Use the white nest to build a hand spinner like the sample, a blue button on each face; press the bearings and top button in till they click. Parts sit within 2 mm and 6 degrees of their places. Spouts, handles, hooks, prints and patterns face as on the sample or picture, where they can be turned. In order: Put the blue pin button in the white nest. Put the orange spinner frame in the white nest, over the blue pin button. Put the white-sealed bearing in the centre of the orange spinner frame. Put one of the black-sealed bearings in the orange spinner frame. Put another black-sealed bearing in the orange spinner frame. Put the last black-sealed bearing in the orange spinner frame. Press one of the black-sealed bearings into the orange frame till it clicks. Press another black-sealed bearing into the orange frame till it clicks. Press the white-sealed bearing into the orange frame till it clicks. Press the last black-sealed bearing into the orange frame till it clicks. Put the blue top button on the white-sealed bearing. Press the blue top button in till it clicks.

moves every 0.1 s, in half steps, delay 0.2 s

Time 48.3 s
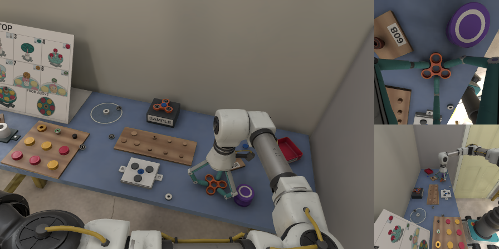C544 R538698378500600500452500412035t500477667i521512667m479512667e555614291

Rt500505500i496498500m504497500
Rt500505500i496498500m504497500
Rt500501500i500500501m500499500
Rt500504497i495497497m505497497
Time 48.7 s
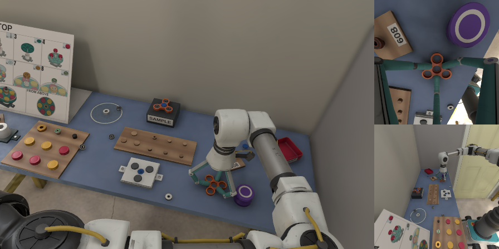C544 R538698378500600500452500412026t500482668i517510668m483510668e555614291

hold
Rt500504498i494497497m506497497
Rt500504499i494497497
Ri493496497m507496497
Rt500505498i492496496m508496496
Ri492495496m509495496
Rt500506497i491495495m509495495
R496494499502502500500t500507497i490494495m510494495
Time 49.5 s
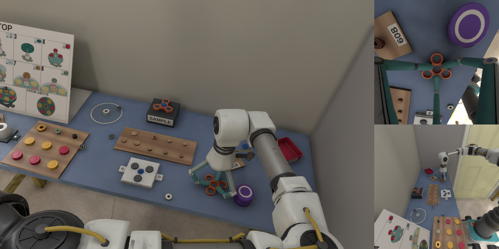C544 R538698378500600500452500412024t500484666i517510667m483510668e555614291

R494488499504504497500t500508496i489494494m511494494
R484478499511512496500
R466468502521520492500t500509495i488493493m512493493
R444462505526528489500t500510495i487492493m513492493
R420458507530530488500i486492492m514492492
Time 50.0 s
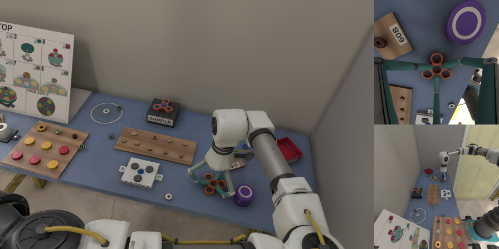C544 R536696378502600504449504414024t500484666i517510667m483510668e555613290

R398462511533532490500t500511494m515491492
R386468511533532492500i485491491m515491491
R380474513529532494500
R377480515522530500500
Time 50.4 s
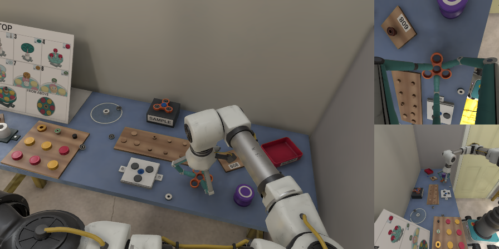C544 R524689381511597520436522427024t500484666i517510667m483510668e555612286

R377484517509530506500e491512593
R377488517495532515500e485510613
R381494517483532519500e474516623
R387502515477532521500e468522620
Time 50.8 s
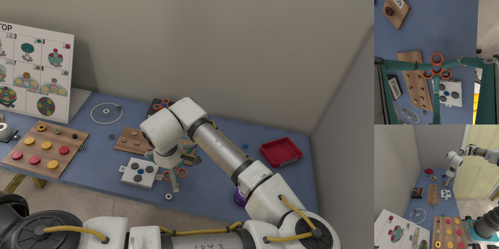C544 R504686384515595529424530443024t500484666i517510667m483510668e555614297

R401512513474532521500e465526604
R421520511471532520500
R445522509473530517500
R468520504476526515500
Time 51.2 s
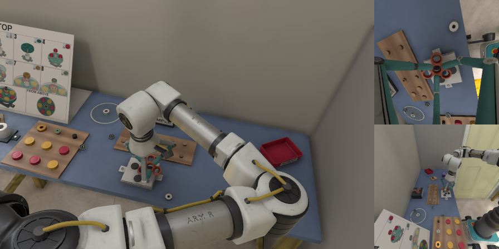C544 R483688386506599512410511458024t500484666i517510667m483510668e548618322

R486512501484518511500
hold
R498500498
hold
